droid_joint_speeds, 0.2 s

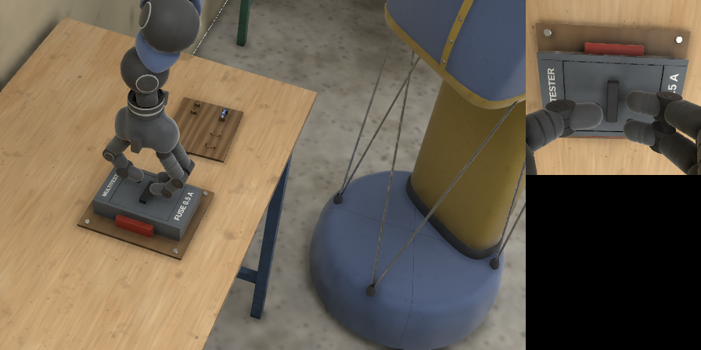R joints 109 7 -116 76 -71 25 30, 871 63 75, -2 2 -100, -63 77 3, 20, tips 0 -22 158, 15 20 161, -15 21 160. Torso joints 587. Base. Camera 1354 1005 1243, -42 -54 -73, -85 52 10

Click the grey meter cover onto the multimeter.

[0.27, 0.25, 0.03, 0.58, 0.24, -0.26, 0.37, 0.71, 0.000, -0.036, 0.000, 0.000, 0.031, 0.000, 0.000, 0.031, 0.000, 0.001, 0.000, 0.000, 0.00]
